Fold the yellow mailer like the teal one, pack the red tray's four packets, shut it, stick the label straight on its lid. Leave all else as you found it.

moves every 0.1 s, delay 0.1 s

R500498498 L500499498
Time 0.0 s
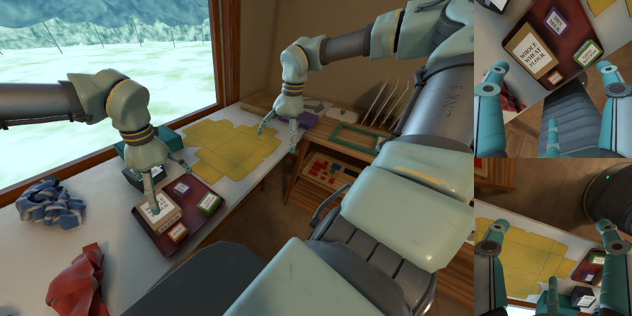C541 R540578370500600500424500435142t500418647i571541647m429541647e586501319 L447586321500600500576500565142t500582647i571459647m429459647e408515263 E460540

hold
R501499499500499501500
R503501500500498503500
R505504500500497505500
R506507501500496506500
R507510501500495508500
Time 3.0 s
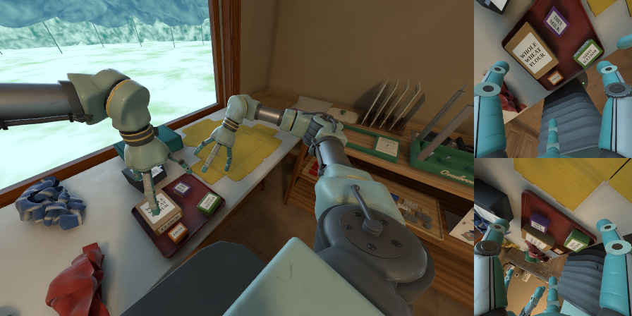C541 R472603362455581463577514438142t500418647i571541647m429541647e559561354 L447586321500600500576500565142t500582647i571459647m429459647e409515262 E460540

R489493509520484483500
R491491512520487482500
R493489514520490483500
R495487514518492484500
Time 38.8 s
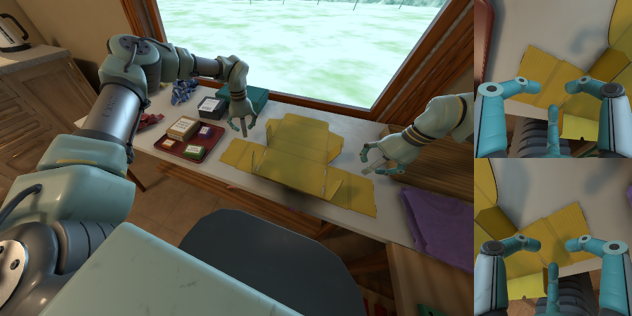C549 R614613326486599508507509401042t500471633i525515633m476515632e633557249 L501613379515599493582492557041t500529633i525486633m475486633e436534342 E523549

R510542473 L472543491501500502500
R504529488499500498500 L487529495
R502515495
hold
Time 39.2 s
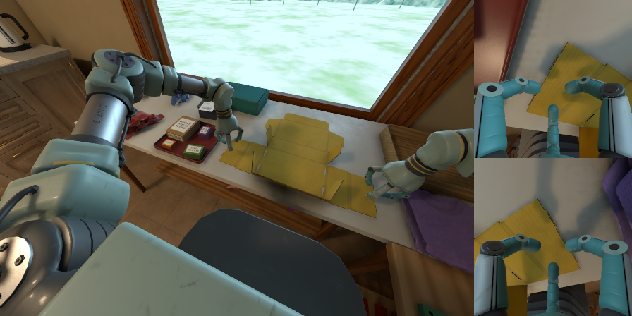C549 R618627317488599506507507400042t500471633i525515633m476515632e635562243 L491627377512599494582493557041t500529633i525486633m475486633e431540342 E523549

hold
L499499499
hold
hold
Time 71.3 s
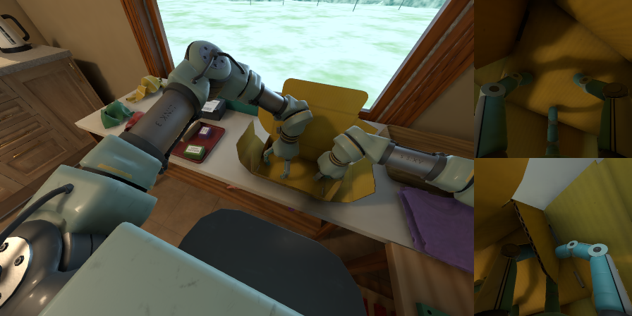C549 R583629339513595527508526404000t500493632i509507632m494501632e620560271 L542627348500600500582501557075t500545646i540477646m460477646e481534339 E523549

hold
hold
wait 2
Li502499502
hold
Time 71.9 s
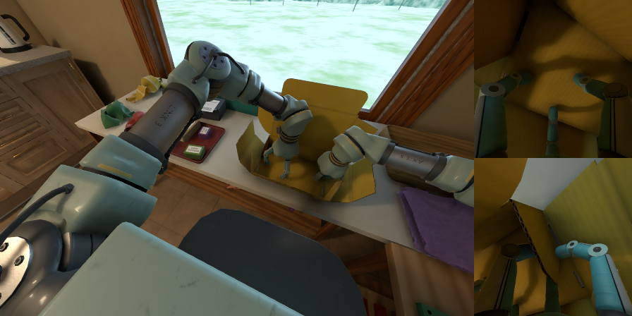C549 R583629339513595527508526404000t500493632i509507632m494501632e620560271 L542627348500600499582501557075t500545646i540477647m460477647e481535339 E523549

Lm499500501
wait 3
Li501499501m499499501
hold
Lm500499501
hold
hold
Li500500501
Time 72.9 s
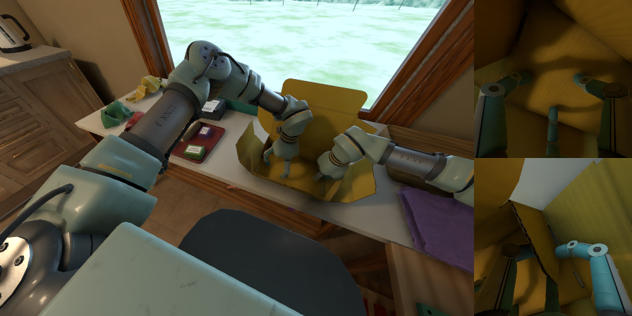C549 R583629339513595527508526404000t500493632i509507632m494501632e620560271 L542627348499600500582501557075t500545646i540477646m460478646e482534339 E523549

Li500500502
Li499500502
hold
hold
hold
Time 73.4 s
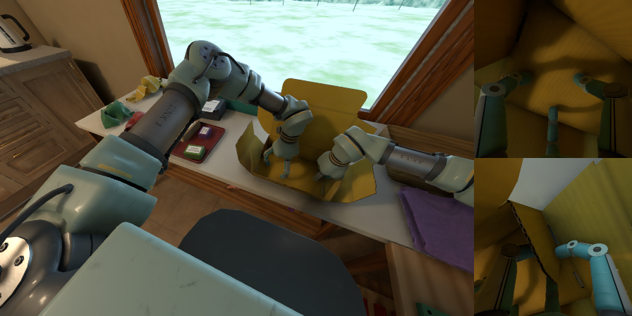C549 R583629339513595527508526404000t500493632i509507632m494501632e620560271 L542627348499600500582501557075t500545646i540477647m460477646e482534339 E523549

hold
Li499500501m501499501
hold
Lm501499502
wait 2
Li498500501
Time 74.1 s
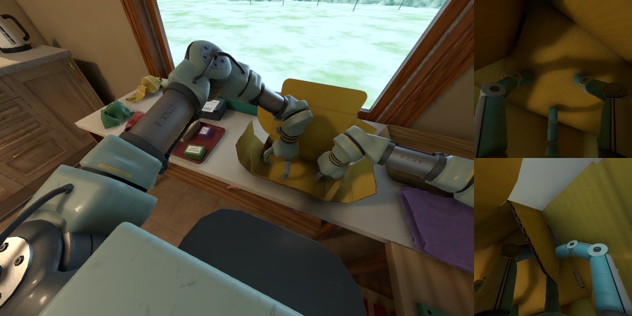C549 R583629339513595527508526404000t500493632i509507632m494501632e620560271 L542627348500600500582501557074t500545646i540477647m461477647e481534339 E523549

hold
hold
hold
Lm500499501
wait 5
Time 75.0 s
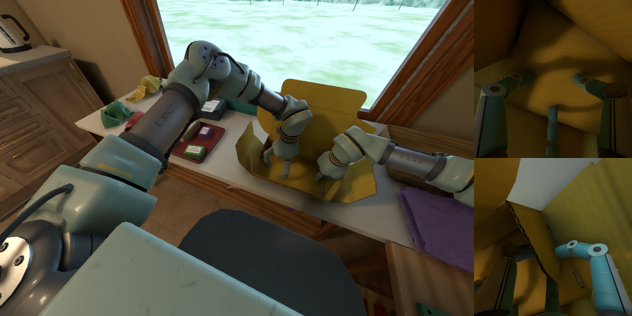C549 R583629339513595527508526404000t500493632i509507632m495501632e620560271 L542627348500600500582501557073t500545646i538477646m461478647e481534339 E523549

hold
Lm499499501
Li500500501
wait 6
Li501499501
hold
hold
Li501499502
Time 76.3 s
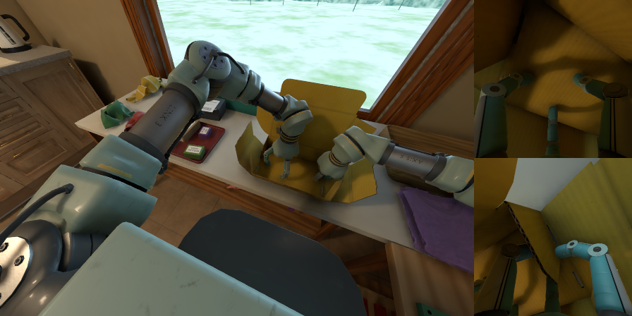C549 R583629339513595527508526404000t500493632i509507632m495501632e620560271 L542627348500600500582500557073t500545646i538478646m461478646e481534339 E523549

Li502499502
hold
hold
hold
hold
hold
hold
Lm498499502
Li503498502
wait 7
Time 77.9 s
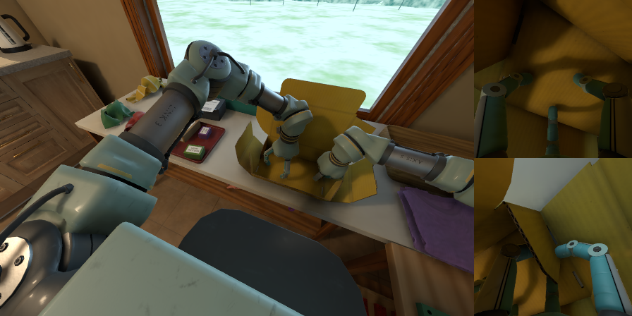C549 R583629339513595527508526404000t500493632i509507632m495501632e620560271 L542627348500600500582500557074t500545646i539478647m461477647e481534339 E523549

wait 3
Lm497499501
Li503499501
hold
hold
L497494499t500497500i497502500m503502500
L497476499500499499500t500487498i485508497m515509497
L497454500499492498500t500477494i472515491m528516491e489470495
L496436500497483497500t500473490i467519485m533519485
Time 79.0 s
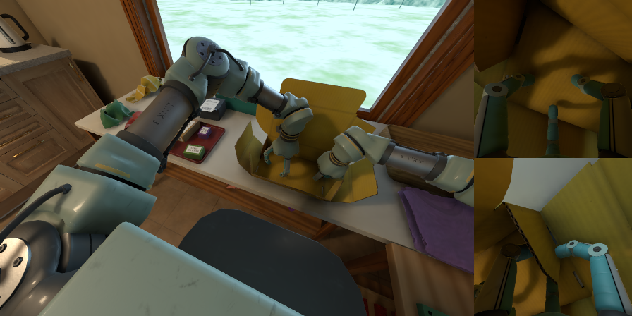C549 R583629339513595527508526404000t500493632i509507632m495501632e620560270 L541621348500600499581500559047t500533645i527484644m473485644e479529337 E523549

L490431500493469495500t500508499i509495499m491495499
L482432501489458493500t500515502i511494497m489493497
L467442503487450492500t500515498i520488501m480488501
L453453505486447492500t500508501i513493503m488493503
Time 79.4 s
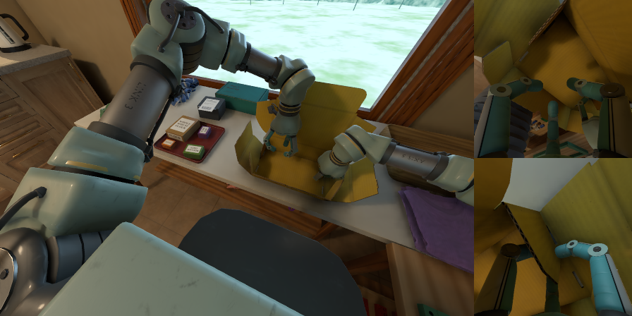C549 R583628339513595527508526404000t500493632i509507632m495501632e620559270 L534596348512599490540505591051t500536641i528484638m472484638e465517337 E523549

L441466506486446492500m491495505
L435476507486446492500t500504502
L431485507486446492500t500502500e411500489
L430490507486446492500t500501500e411507483
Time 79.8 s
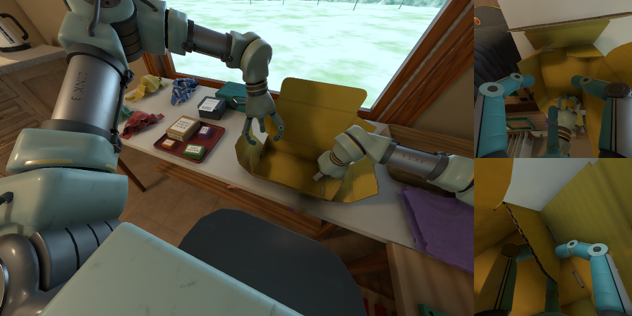C549 R583628339513595527508526404000t500493632i509507632m495501632e620559270 L516588351527595487486517598066t500541643i536480643m464480643e435514335 E523549

L430494507486446492500e411520480
L432500506486447492500e415535478
L439515506488454494500e428539478
L451531504490464495500e445543482
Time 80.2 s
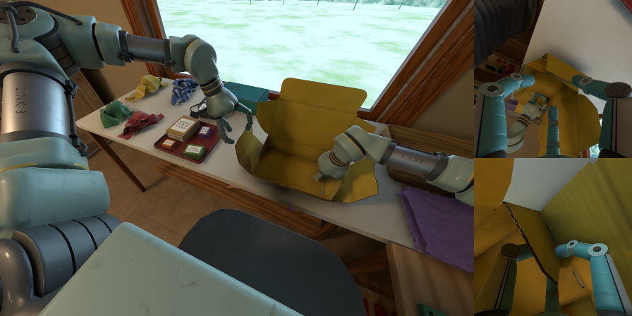C549 R583629339513595527508526404000t500493632i509507632m495501632e620560270 L491590354544590495432536563067t500542643i536480643m464479643e405523327 E523549

L472544501494478497500e470540493
L491548498
L509537493502497499500
L522521487505500498500
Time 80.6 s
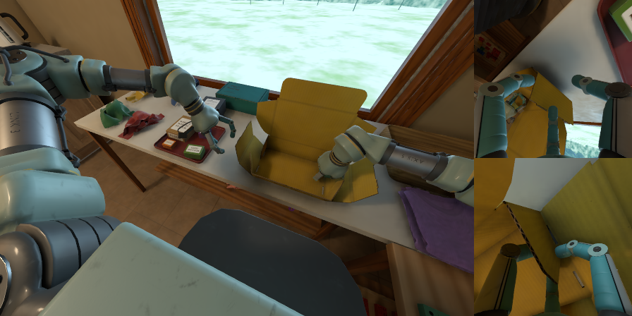C549 R583629339513595527508526404000t500493632i509507632m495501632e620560270 L487604354546589498425540552067t500542643i536480643m464479643e398535326 E523549

L534504476509500497500
L542495467512500495500
L545494462513500495500
L543498463512500494500e528506518
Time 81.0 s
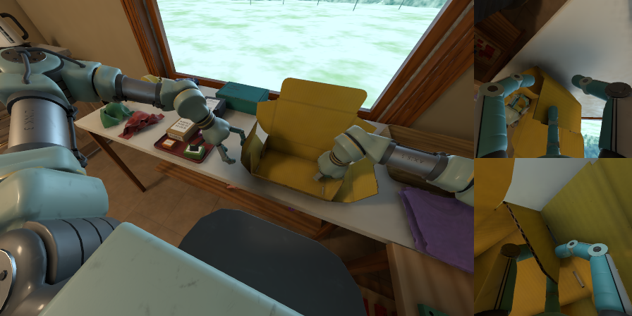C549 R583629339513595527508526404000t500493632i509507632m495501632e620560270 L500604345550586509426537557067t500542643i536480643m464480643e404533330 E523549

L539505470511500495500e529521521
L534509478509500495500m500499500e526531520
L523507487506500496500
hold
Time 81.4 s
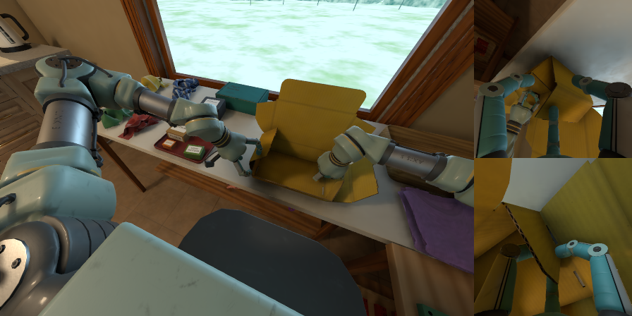C549 R583629339513595527508526404000t500493632i509507632m495501632e620560270 L512607337555582519428534561067t500542643i536480643m463480643e412541336 E523549

L504500497m501498500
hold
hold
Lm501498500
L503504493501499500500m502498500e507509503
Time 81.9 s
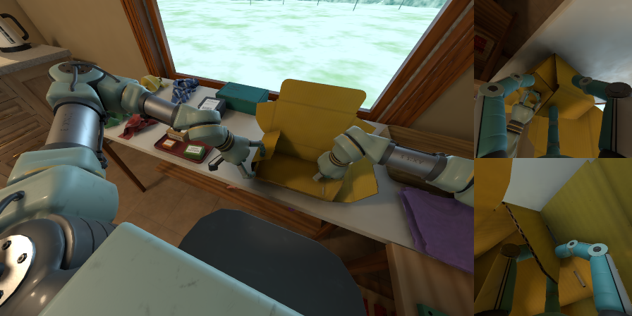C549 R583629339513595527508526404000t500493632i509507632m495501632e620560270 L513607337555581519429534561067t500542643i536480643m464480643e413542336 E523549

L508512482501497500500e516523508
L513515483501497500500e520532510
L516511497e516530509
L517507513500499500500e513523506
